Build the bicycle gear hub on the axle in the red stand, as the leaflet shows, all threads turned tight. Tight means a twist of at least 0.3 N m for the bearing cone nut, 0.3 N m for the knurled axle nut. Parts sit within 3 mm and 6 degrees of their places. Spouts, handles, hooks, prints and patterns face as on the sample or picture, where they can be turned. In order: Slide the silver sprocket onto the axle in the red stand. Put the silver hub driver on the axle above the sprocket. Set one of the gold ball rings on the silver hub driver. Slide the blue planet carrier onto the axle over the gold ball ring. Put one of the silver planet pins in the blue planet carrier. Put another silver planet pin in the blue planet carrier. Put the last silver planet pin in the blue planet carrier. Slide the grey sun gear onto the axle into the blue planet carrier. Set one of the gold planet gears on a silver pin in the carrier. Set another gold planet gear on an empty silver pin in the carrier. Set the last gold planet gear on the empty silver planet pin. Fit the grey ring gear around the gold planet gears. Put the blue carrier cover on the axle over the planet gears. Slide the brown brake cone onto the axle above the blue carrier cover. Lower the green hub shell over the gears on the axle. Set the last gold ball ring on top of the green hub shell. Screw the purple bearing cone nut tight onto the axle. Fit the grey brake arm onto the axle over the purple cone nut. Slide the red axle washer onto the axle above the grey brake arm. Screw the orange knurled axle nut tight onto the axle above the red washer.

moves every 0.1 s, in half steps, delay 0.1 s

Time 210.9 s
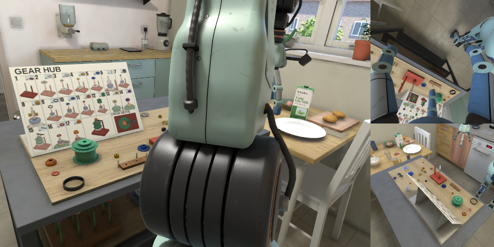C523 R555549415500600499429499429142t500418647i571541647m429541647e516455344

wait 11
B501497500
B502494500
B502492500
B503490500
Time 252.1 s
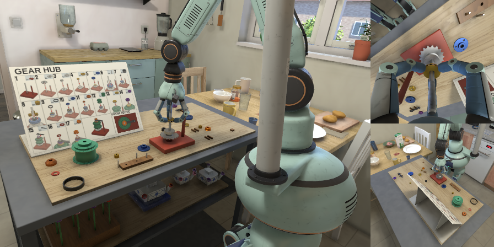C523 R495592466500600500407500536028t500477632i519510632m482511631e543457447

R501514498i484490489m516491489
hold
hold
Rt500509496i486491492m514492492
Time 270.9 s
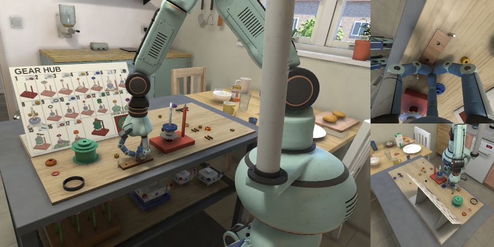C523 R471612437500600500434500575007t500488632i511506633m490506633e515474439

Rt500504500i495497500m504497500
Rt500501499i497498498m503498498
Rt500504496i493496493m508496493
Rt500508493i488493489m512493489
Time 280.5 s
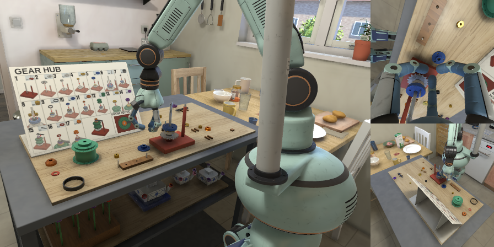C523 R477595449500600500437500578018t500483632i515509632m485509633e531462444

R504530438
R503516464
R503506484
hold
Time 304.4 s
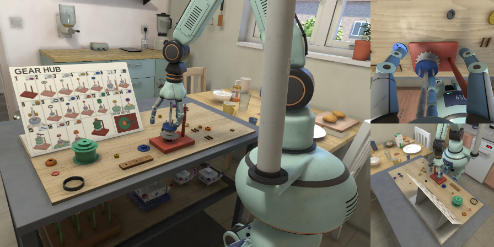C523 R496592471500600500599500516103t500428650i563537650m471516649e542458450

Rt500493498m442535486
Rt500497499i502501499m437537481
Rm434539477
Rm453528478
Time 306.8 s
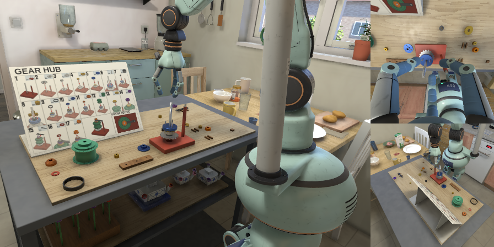C523 R493567479500600500598500519039t500467647i522513647m478512647e554452445

R476540539500496500500t500510496i484491493m516491493
R479544532502494501500t500504500i499500500m501499500
R483550527502494501500t500512496i488493494m512493494
R488554524t500496502i507504503m493504503
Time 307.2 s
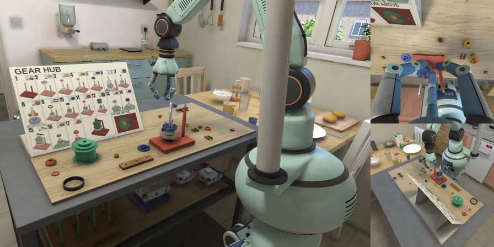C523 R487575488500600500597500523017t500478644i512507643m488507643e545457452

R491554521502496501500t500498502
R496556520502494501500t500497503m492505504
R501554521
R505548522500496500500
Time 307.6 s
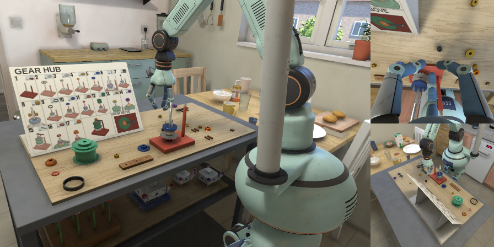C523 R485587493500600500597500526026t500477647i517510646m483510646e537463458

R506540521
R506532518500498500500
R506524515
R502514510502498501500
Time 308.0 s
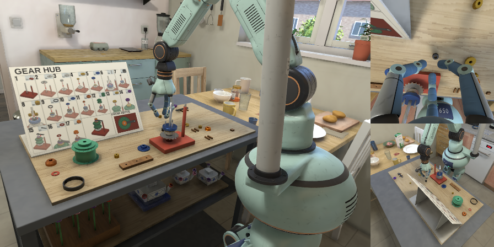C523 R487597497500600500596500528027t500478647i518511646m482511647e533468463

R501508506
R500504503
hold
hold
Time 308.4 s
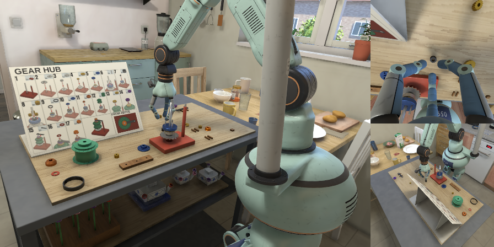C523 R487599499500600500596500529027t500478647i518511646m482511647e532469465

hold
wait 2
R504508498
R508518496
R508534496
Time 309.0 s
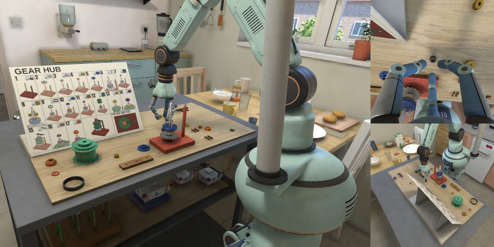C523 R488600499500600500596500529027t500478647i518511646m482511647e532469465

R505546497
R504544498
R503536500
R500528500
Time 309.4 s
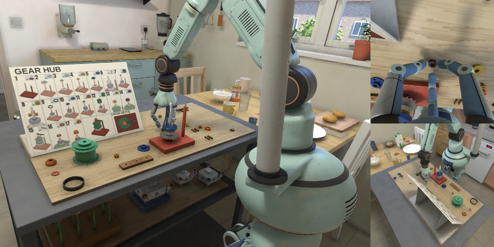C523 R489609498500600500596500529027t500478647i518511646m482511647e529473468

R500518500501500498500
R500510500
hold
hold
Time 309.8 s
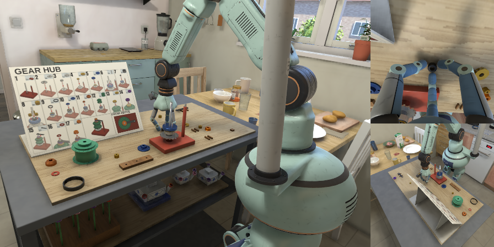C523 R489612498501600500596499529027t500479647i518511646m481511647e526476469

Rt500505500i497498500m504497500
hold
Rt500506500
Rt500506500i496498501m505497500
Rt500505500m505497500
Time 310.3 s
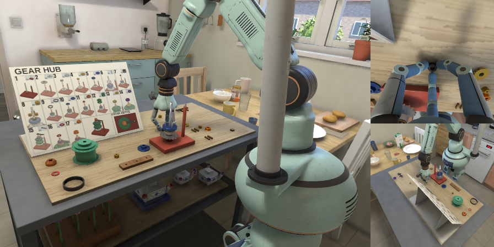C523 R489612498501600500596499529021t500483647i516509646m483510647e527476469

Ri496498500m506497499
Rt500499500i501500500m507496499
hold
Rt500504498i495497497m506497497
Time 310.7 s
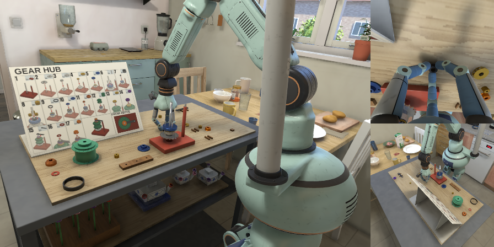C523 R489612498501600500596499529015t500487647i514508647m484509648e527476469

Rt500509496i488494495m511493494
Rt500513494i484491491m514491491
Rm515491492
R500502500i485492492
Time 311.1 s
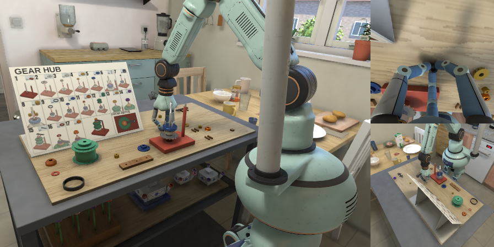C523 R489612498501600500596499529012t500488646i513507647m486508647e526476469

Rm514492492
hold
hold
R500490500
R500478497500496500500
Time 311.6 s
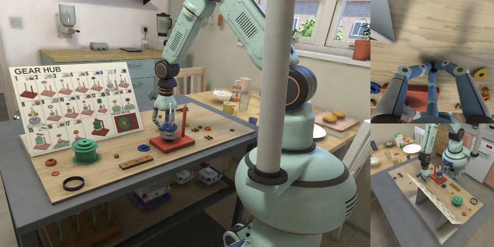C523 R489612498501600500596499529012t500489646i513507646m486508647e526476469

R499458486500486500500
R498440470500476500500
R497430459500470500500
R499430453498468499500m515493492
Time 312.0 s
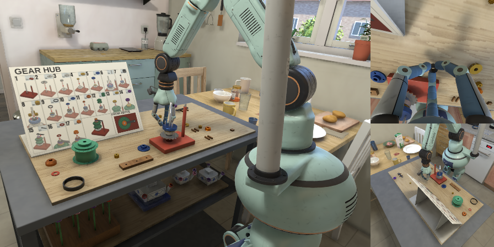C523 R489604495500600501592499538012t500489646i513507647m486507647e530470464

R499428450498466499500
R502428453498468499500
R504426454500468500500
R505426453500466500500
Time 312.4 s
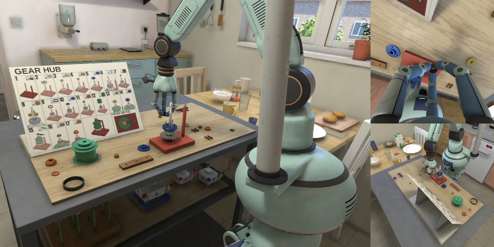C523 R489588485501600501580499560012t500489646i513507647m487508647e539461454

R508426452498466499500
R514432455498468499500
R518444453498468499500i484493491
R523460452498472499500
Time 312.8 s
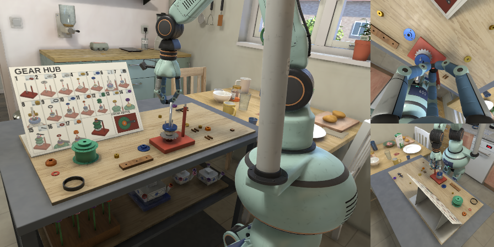C523 R490572475500600501562499578012t500489646i513507647m487508647e551453445

R520480460498480499500
R514496473498488499500m514493493
R507504488498494499500
hold
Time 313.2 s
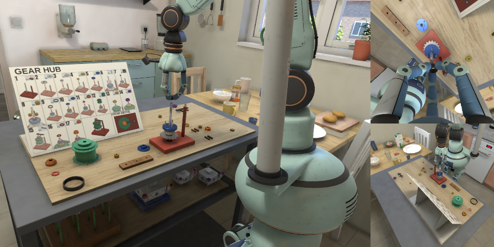C523 R495566466501600501549499587012t500489646i513508647m487508647e559450440

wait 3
Rm515493492
hold
hold
R498502499500500503500
R498504499
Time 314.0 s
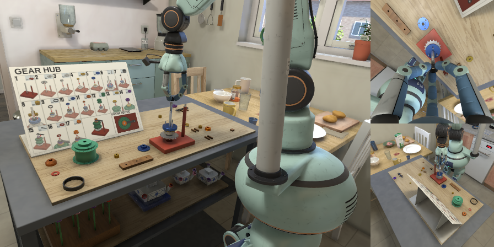C523 R495567466501600500548500588012t500489646i513508647m486508647e559450440

R500506500
R500510500
R500512500
R500514500
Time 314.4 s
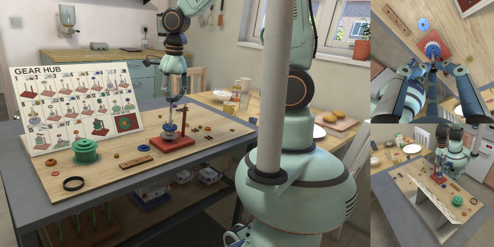C523 R495568465500600500548500588012t500489646i513508647m486508647e558450440

hold
hold
hold
R500514500
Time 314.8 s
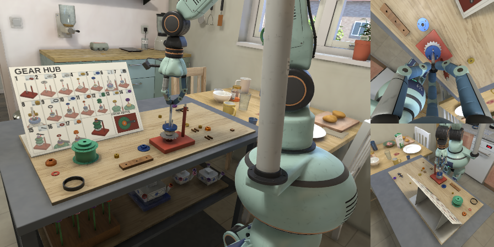C523 R495570465500600500548500588012t500489646i513508647m486508647e557451441

R500532500
R500556500
R500572500
R499574502
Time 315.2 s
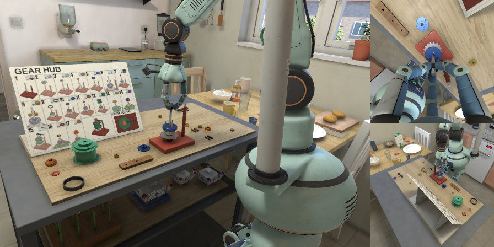C523 R495577465500600500548500588012t500489646i513508647m486508647e553452443

R500566500t499509495i483493491m515494492
R500544500
R500526500
R500512500
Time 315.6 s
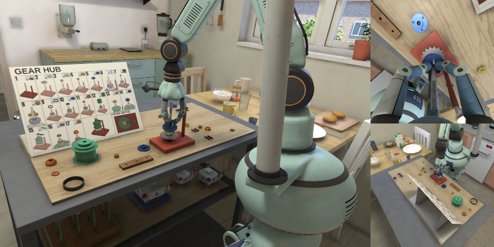C523 R495591465500600500548500588012t500489646i512508647m486509647e543457447

hold
hold
Rt499505498i491496496m508497497
Rt500501500i499500500m501500500
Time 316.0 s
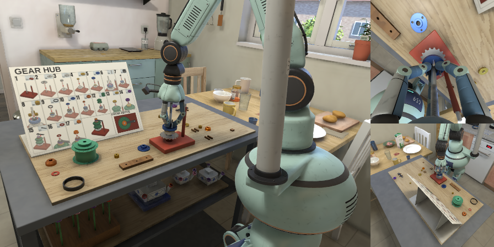C523 R495592465500600500548500588012t500489646i512508647m486508646e542457448

Rt500498500i502501500m498501500
Rt500496500i504502500m496502500
Rt500492500i505503500m495503500
Rt500492500i506503500m494503500
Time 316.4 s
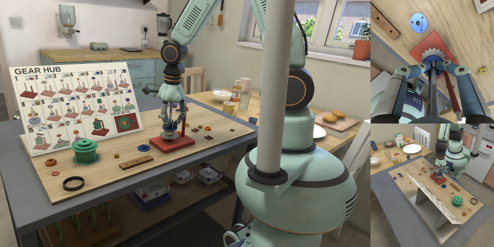C523 R495592465500600500548500588016t500486646i514509646m484509646e542457448

Rt500493500
Rt500495500i505501500m495503501
Rt500496501
Rt500500501i499499499m500500501
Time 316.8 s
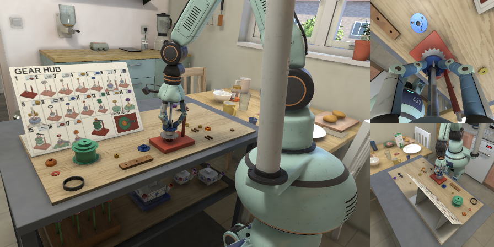C523 R495592465500600500548500588028t500479646i519511646m481511646e542457448

Rt500506498i492496497m506496498
Rt500510496i487493494m511493495
Rt500510496i487493495m512493494
Rt500507497
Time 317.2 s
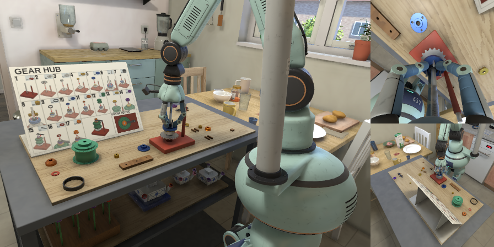C523 R495592465500600500548500588015t500485644i513508643m485508644e542458448

Rt500493504i505503504m496503503
R498488499t500490505i507504504
R500472500t500489505i507505504m495504504
R501448498t500497501i503502501m498502501
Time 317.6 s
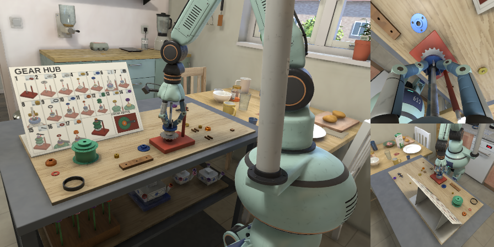C523 R495591465500600500548500588024t500480647i517510647m483510646e542457447

R501426498
R500416500i499499499m501499499
R500414503t500501499
R500432510498506499500
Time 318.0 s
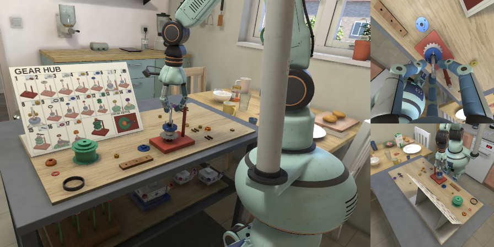C523 R495575465499600500548500588027t500479647i518511647m481511647e553452443

R495456525498512499500
R488490550500520500500
R485516573500528500500
R482532586500532500500
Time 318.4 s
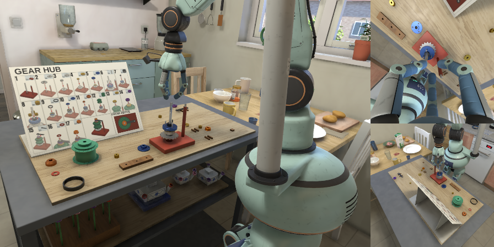C523 R493568473499600500558501581026t500479646i518510647m482510647e557451442

R482538589500534500500
R481542590500536500500
R482542589502534501500
R482544589503534500500
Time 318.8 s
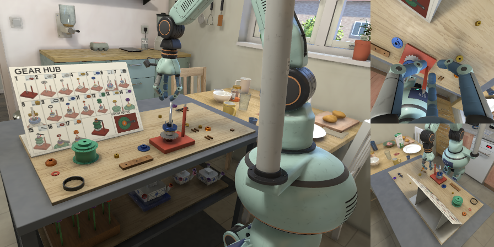C523 R489576492500600499577501564026t500479646i518510647m482510647e546457452

R482544589503534500500
R483544587502534501500
R485546585502536501500
R483546587500536500500
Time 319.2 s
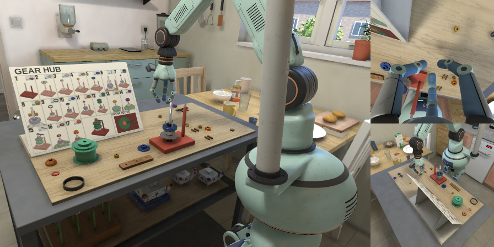C523 R486586512500600499591501541026t500479646i518510647m482510647e537466464

R483546584500534500500
R484544580502532501500
R486538568502528501500
R490528551502520501500
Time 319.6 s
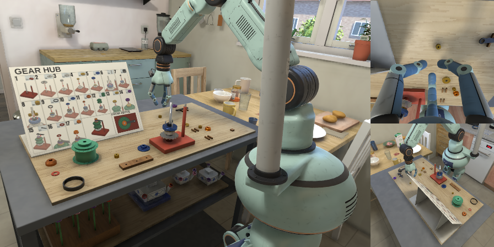C523 R482595529500600499598500517026t500479646i518510647m482510647e530479477

R493518531503512500500
R497508513503506500500
hold
R500500500
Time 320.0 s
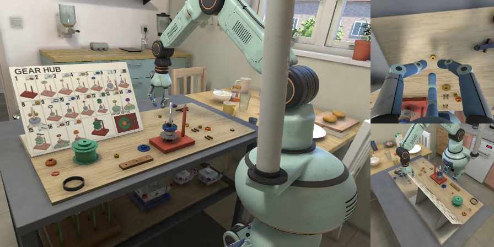C523 R481599535500600500600500509026t500479646i518510647m482510647e528485482

hold
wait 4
R501508498
R503520500
R502536501
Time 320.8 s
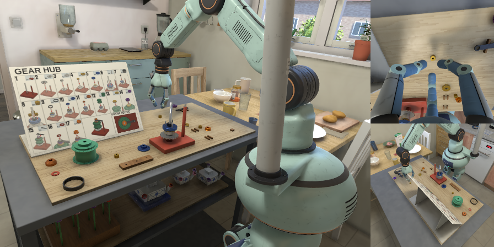C523 R481599535500600500600500509026t500479646i518510647m482510647e528485482

R502548501
R501546498
R500534500
R500526500
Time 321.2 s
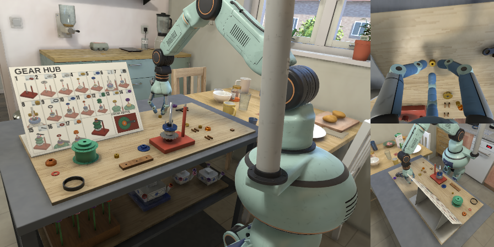C523 R481608535500600500600500509026t500479646i518510647m482510647e526490484

R500518500500500500500
R500510500
hold
hold
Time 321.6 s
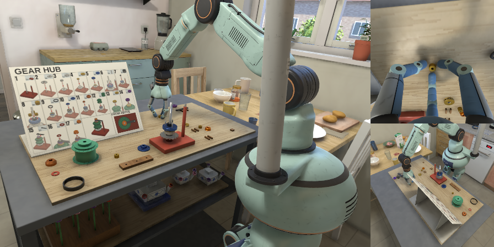C523 R481612535500600500600500509026t500479646i518510647m482510647e525492486

Rt500505500i495498500m504498500
hold
Rt500505500i495497500m504498500
Rt500505500i495497500m504498500
Rt500505500i495497500m504498500
